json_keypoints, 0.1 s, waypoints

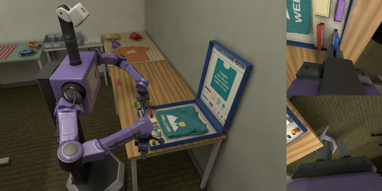R 430 -335 202, 0 0 -100, -10 -99 0, 30. L 423 171 111, 0 0 -100, -97 -24 0, 11. Base. Camera 428 -966 1056, 0 80 -59, 100 0 0
{"right": {"points": [430.0, -334.2, 322.4, 432.9, -309.9, 202.3, 427.8, -359.5, 202.5]}, "left": {"points": [423.0, 171.2, 230.8, 407.5, 167.3, 110.8, 437.8, 174.7, 110.7]}, "base": [0.0, 0.0, 0.000]}

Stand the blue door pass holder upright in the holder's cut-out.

{"right": {"points": [429.9, -334.1, 322.4, 432.8, -309.9, 202.3, 427.7, -359.4, 202.5]}, "left": {"points": [423.8, 170.5, 209.6, 409.9, 166.6, 89.7, 437.6, 173.4, 89.6]}, "base": [-0.1, 0.0, -0.001]}
